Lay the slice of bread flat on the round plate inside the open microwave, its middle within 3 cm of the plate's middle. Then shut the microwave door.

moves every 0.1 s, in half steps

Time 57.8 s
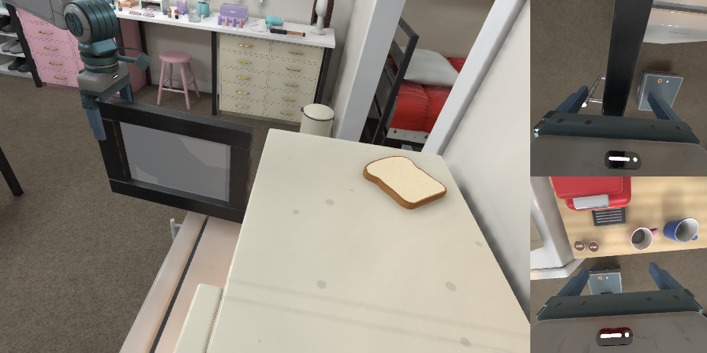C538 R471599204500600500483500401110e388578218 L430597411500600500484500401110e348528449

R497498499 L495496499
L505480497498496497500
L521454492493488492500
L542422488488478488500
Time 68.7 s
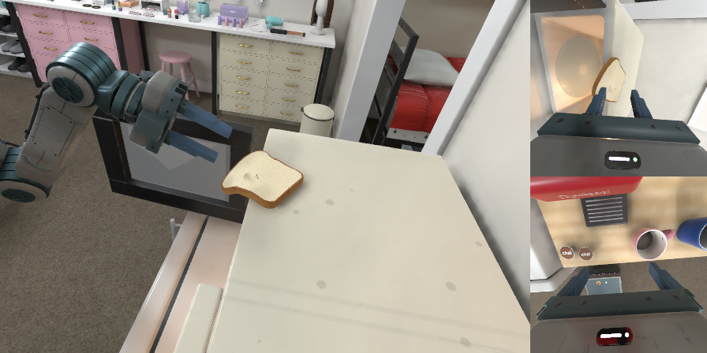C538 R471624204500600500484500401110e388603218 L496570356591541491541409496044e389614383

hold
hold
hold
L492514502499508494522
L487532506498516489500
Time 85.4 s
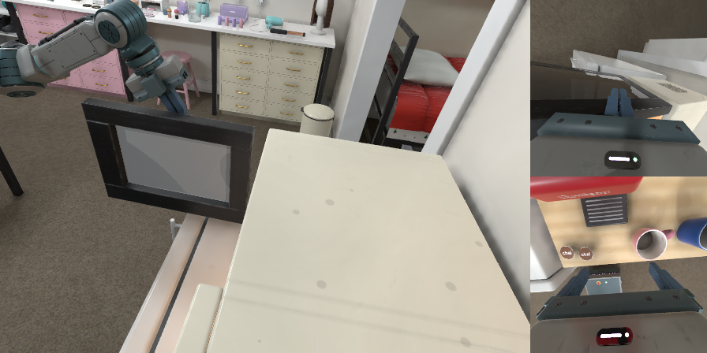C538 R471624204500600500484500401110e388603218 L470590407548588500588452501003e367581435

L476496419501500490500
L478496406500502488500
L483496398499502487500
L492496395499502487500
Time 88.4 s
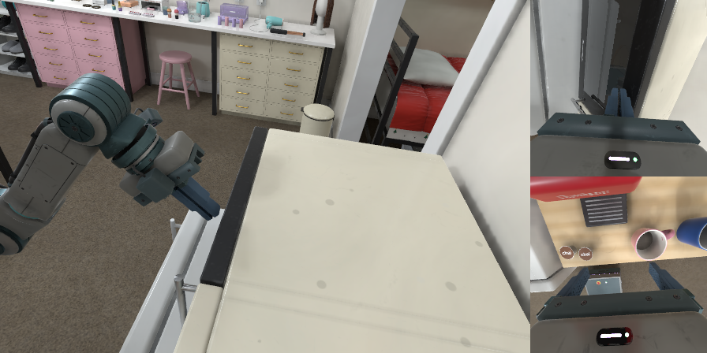C538 R471624204500600500484500401110e388603218 L494590338567574498574433498003e397615351

L461494498500500488540
L432494497501500478540
L407490493500500469540
L398490494499498468540
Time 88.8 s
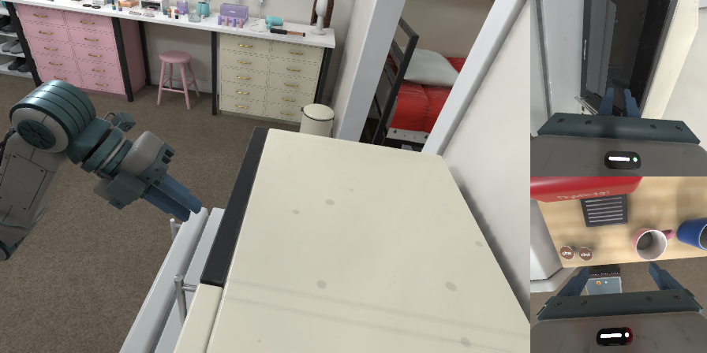C538 R471624204500600500484500401110e388603218 L484589337575566498566425498028e389622352

L404490495500498469540
L428492497500500477540
L457496498501500486540
L481498500499500494532
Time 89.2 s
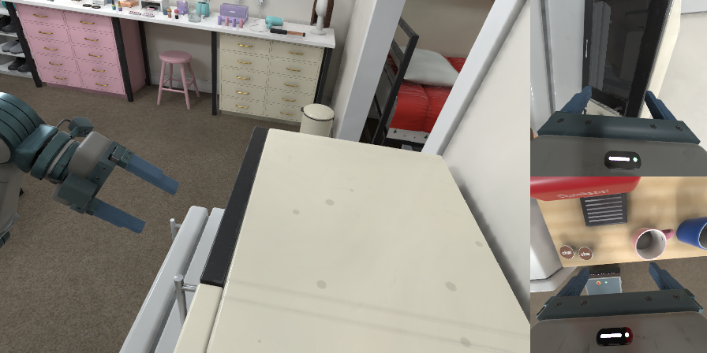C538 R471624204500600500484500401110e388603218 L473588337583556498556417498108e376630351

hold
hold
hold
L497496499
hold
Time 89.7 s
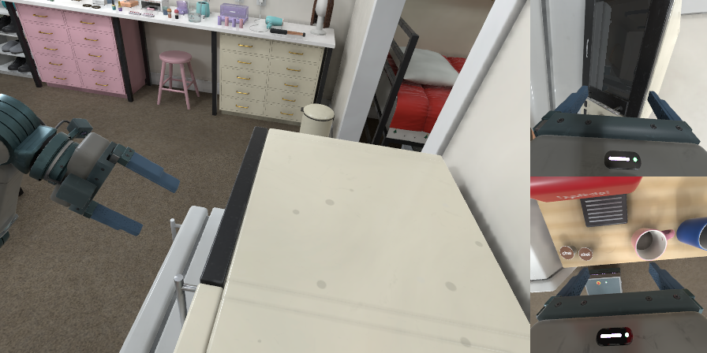C538 R471624204500600500484500401110e388603218 L472588337583556498556417499110e375630351

hold
hold
hold
hold
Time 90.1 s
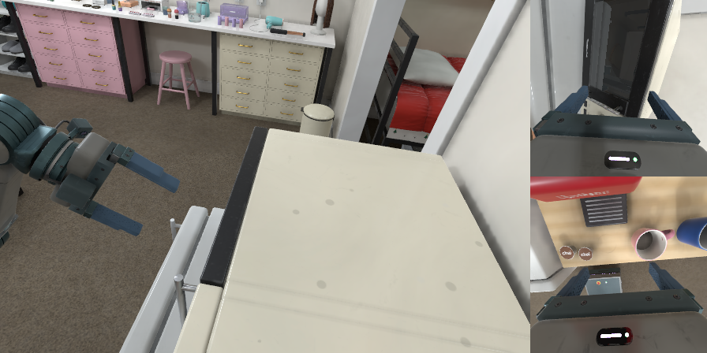C538 R471624204500600500484500401110e388603218 L473588337583556498556417499110e375630351

L498498501
hold
hold
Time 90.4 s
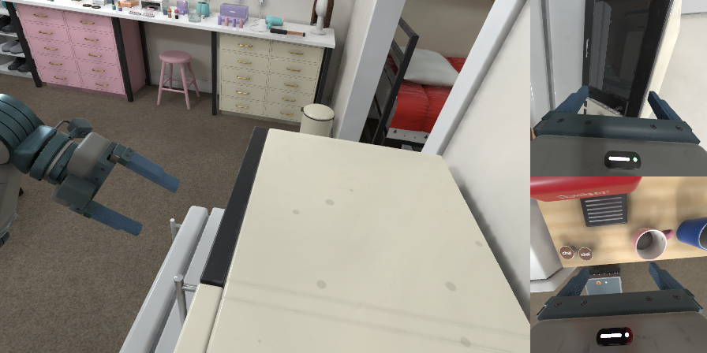C538 R471624204500600500484500401110e388603218 L473588337583556498556417499110e375630351

hold
L498498501
done
